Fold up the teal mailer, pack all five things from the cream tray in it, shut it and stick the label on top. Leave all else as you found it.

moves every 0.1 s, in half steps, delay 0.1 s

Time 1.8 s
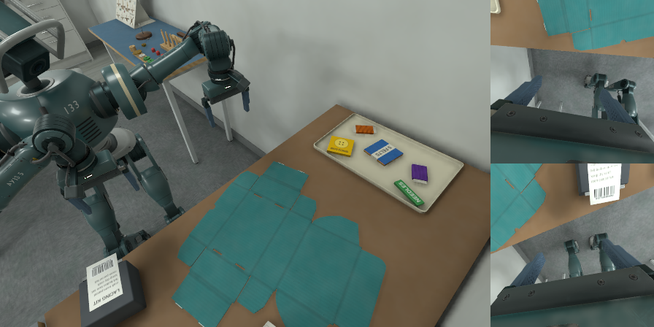C548 R405623333500600500414500449110e342600310 L478618401501600500415501447110e458584470

hold
R500496500 L500496500
R500486500e500486500 L500486500e500486500
R500474500e500472500 L500474500e500474500
R500462502e500462500 L500462500e500462500
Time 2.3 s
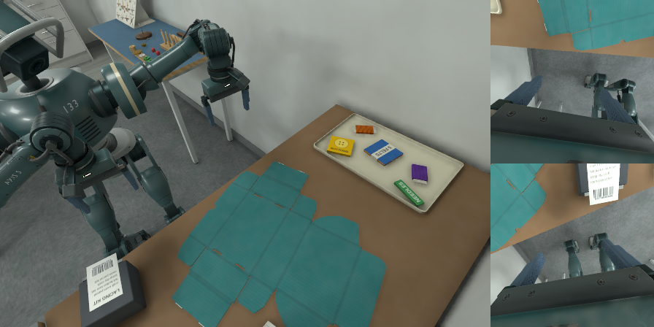C548 R405621332500600500414500449110e342599310 L478616401501600500415501447110e458583470

R500452500e502456502 L500452500e498454500
R500450500e502456502 L500450500e498452500
R500458500e500460500 L500458500e500458500
R500458500e500458500 L500458500e500456500
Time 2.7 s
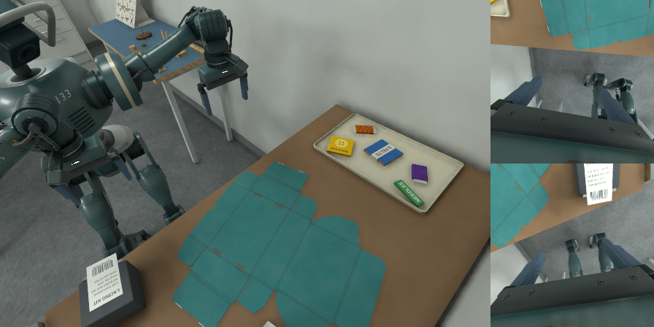C548 R405611333500600500414500449110e342590310 L478606401500600500415501447110e458574470

R500458500e500456500 L500458500e500456500
R500458500e500456500 L500458500e500458500
R500460500e500458500 L500460500e500460500
R500460500e500460500 L500460500e500460500
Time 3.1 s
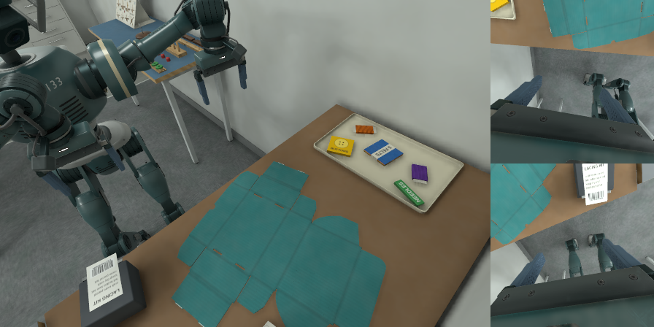C548 R405602333500600500414500449110e342581310 L478597401501600500415501447110e458564470

R500460500e500460500 L500460500e500460500
R500460500e500460500 L500460500e500460500
R500460500e500460500 L500460500e500460500
R500460500e500460500 L500460500e500460500
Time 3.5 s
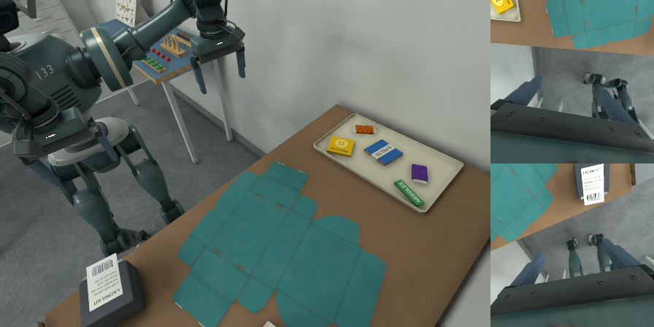C548 R405593333500600500414500449110e342572310 L478588401501600500415501447110e458556470

R500462500e500462500 L500462500e502462500
R500470500e498466498 L500470500e504468500
R500484500e498478498 L500484500
hold
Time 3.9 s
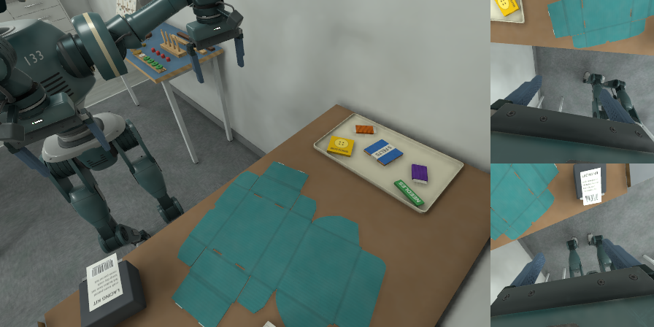C548 R405586333500600500414500449110e342564310 L478581401501600501415501447110e458548470

hold
hold
hold
R500498500 L500498500
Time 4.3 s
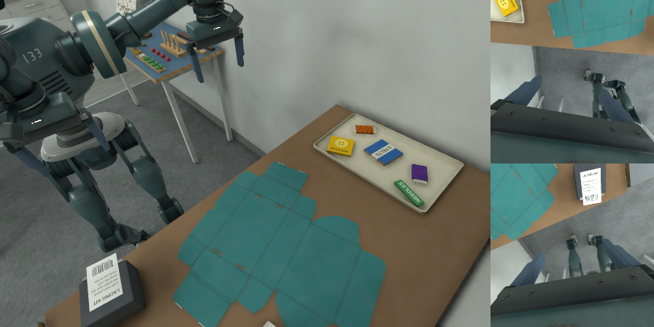C548 R405586333500600500414500449110e342563310 L478581401501600500415501447110e458547470

B500501500
B501504501
B502509503
B503514506
B503519507
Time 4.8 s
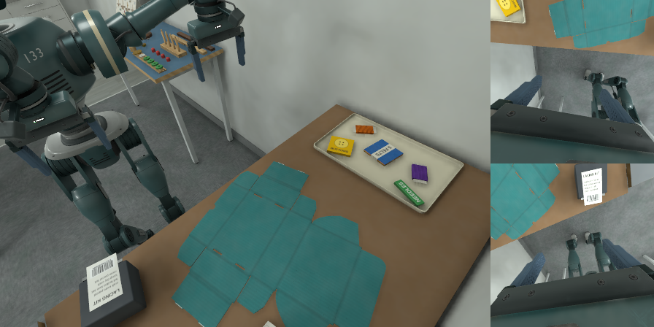C548 R408586334500600500415500448110e346563311 L480581403501600500415501447110e461547472

B504523509
B505527510
B506531511
B506533512
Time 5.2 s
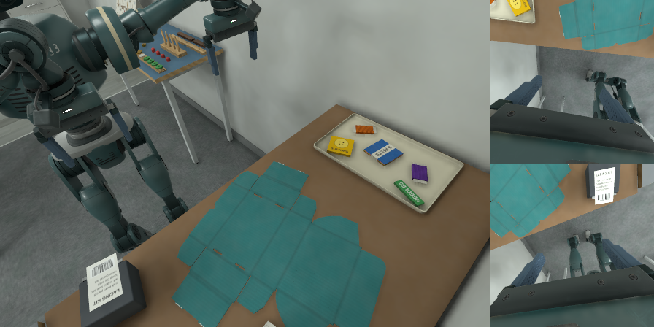C548 R418586339500600500416500446110e356563314 L489581409501600500417501445110e467547478

B507535513
B507536513
B507538514
B507538514
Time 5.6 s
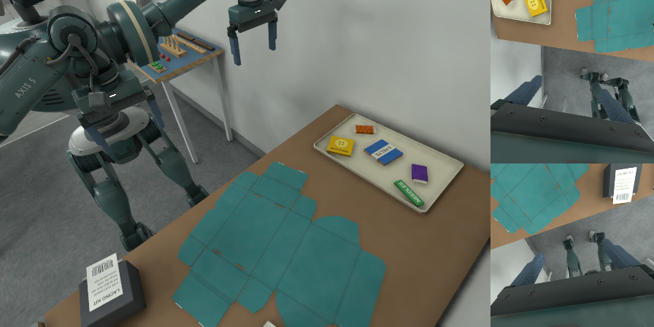C548 R435586347500600500418500443110e373563320 L503581421501600500419501442110e479547488

B507537514
B506535513
B506533512
B506531511
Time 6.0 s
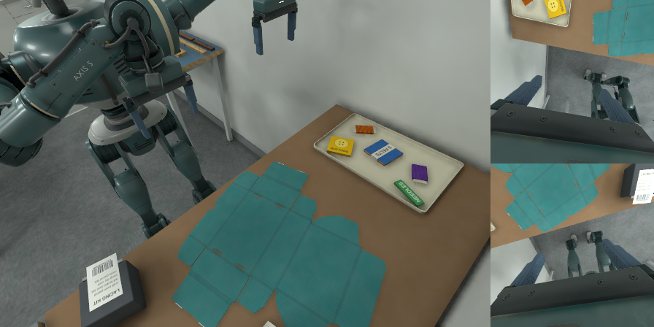C548 R453586357500600500420500440110e392563328 L518581433500600500421501439110e491547500

B505528510
B504524509
B504520507
B503515506
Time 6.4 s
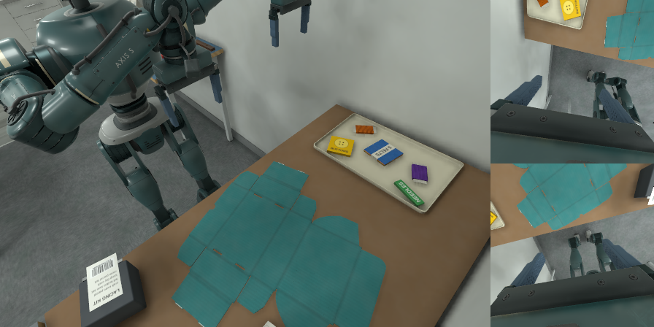C548 R466586365500600500422499437110e406563334 L529581443500600500423501436110e499547509

B502510504
B501505502
hold
hold
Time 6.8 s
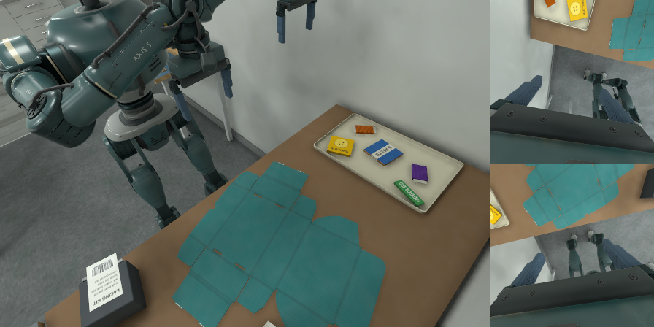C548 R472586369500600500423499436110e412563337 L533581448500600500424501435110e503547513

hold
hold
hold
L502502500
L508508501498496500500
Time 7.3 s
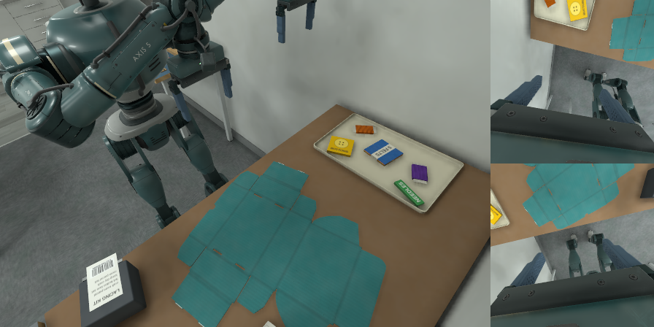C548 R471586368500600500423500436110e412563337 L533581447500600501424501435110e503547512

L516522500496490500500
L528538501496486500500
L536554498494482499500
L543568494492476497500
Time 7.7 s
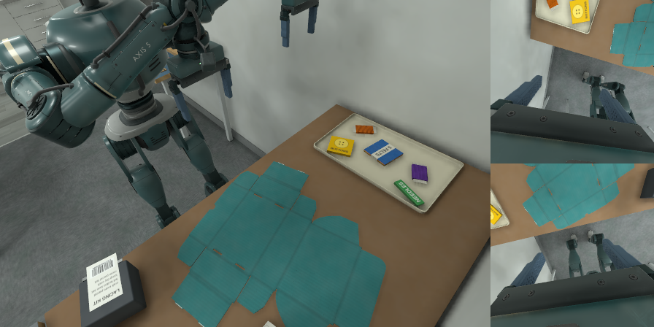C548 R471586368500600500423500436110e412563337 L536585447501600498428499431110e504551513

L546584487492474497500e519576490
L545600477494474497500e520586484
L542612466494474497500e519586476
L536620449494476495500e520590460
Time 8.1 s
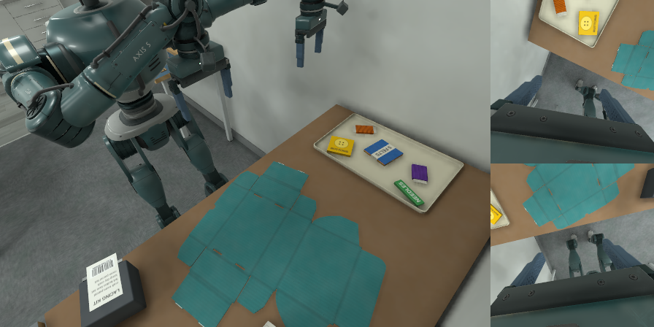C548 R471586368500600500423500436110e412563337 L546603445503600493442496419110e507567511

L527622431497480494500e520594448
L517622413497484490500e517592435
L505614396497488488500e514584425
L493604381498494486500e511576415
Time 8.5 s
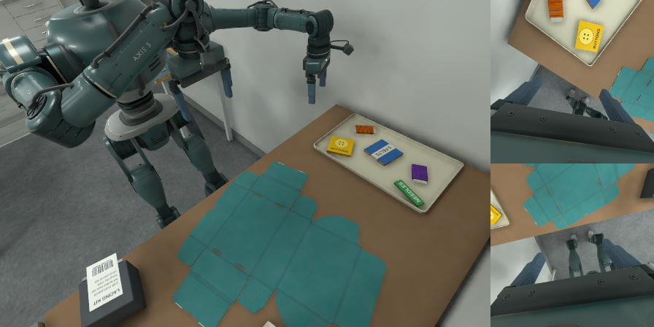C548 R471586368500600500423500436110e412563337 L552629430508599491455496411110e511587500

L482588369496498481500e508564408
L474570365494504477500e504554408
L466552364492508477500e500542407
L462534369490510477500e497532411
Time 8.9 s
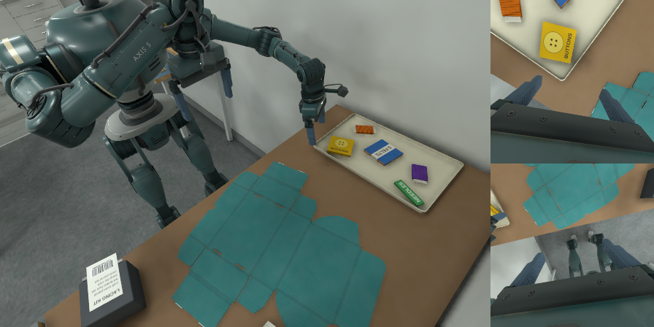C548 R471586368500600500423500436110e412563337 L549648403520597490457499410110e513601480

L459522377490510477500e495524417
L459510389490512479500e492518425
L464502406490512481500e492510439
L469498428492510485500e493504453
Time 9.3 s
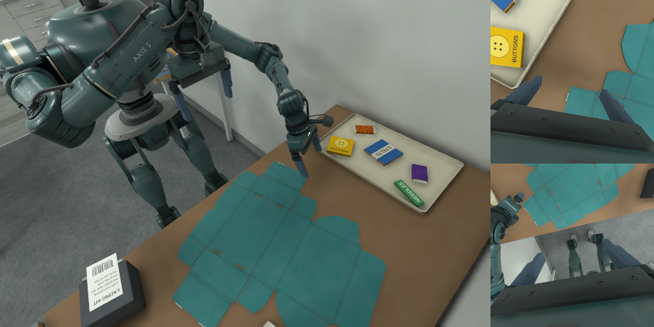C548 R471586368500600500423500436110e412563337 L540654377534592482450502413110e512607462

L477498451495506489500e495502467
L487498472497504494500
hold
hold
